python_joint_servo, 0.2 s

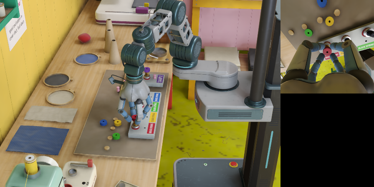R joints 8 -70 27 81 -1 72 -137, 431 359 82, 0 0 -100, -95 -32 0, 29, tips 0 -23 158, 25 0 158, 0 25 157, -25 0 157. Torso joints 531. Base. Camera 366 1797 1096, 3 -84 -54, -100 -2 -1
arm.servo_j([0.142, -1.215, 0.476, 1.414, -0.009, 1.254, -2.390])
arm.gripper.move(0.029)
arm.move_thumb(0.000, -0.023, 0.158)
arm.move_index(0.025, 0.000, 0.158)
arm.move_middle(0.000, 0.025, 0.157)
arm.move_ring(-0.025, 0.000, 0.157)
torso.move(0.531)
base.move(0.000, 0.000, 0.000)

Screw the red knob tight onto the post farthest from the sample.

arm.servo_j([0.151, -1.227, 0.483, 1.404, -0.004, 1.258, -2.855])
arm.gripper.move(0.020)
arm.move_thumb(0.000, -0.017, 0.158)
arm.move_index(0.020, 0.000, 0.158)
arm.move_middle(0.000, 0.020, 0.157)
arm.move_ring(-0.020, 0.000, 0.157)
